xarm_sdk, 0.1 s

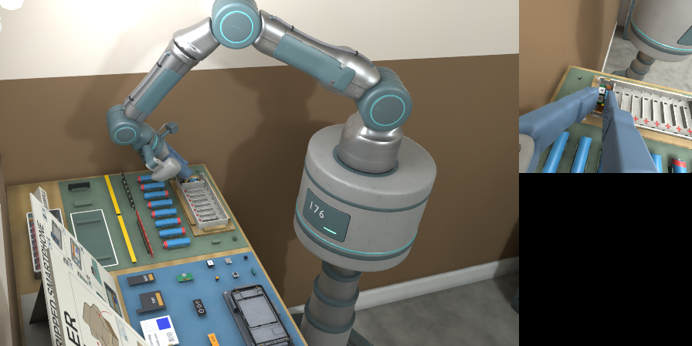R 340 -354 58, -68 17 -71, 36 92 -12, 13. Base. Camera 1198 658 958, -63 -55 -55, -71 69 13
arm.set_servo_cartesian([339.8, -353.7, 57.6, -170.4, -43.8, 151.9])
arm.set_gripper_position(121)
base.move(0.0, 0.0, 0.0)

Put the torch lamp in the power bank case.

arm.set_servo_cartesian([339.9, -353.2, 55.4, -170.4, -43.7, 152.1])
arm.set_gripper_position(109)
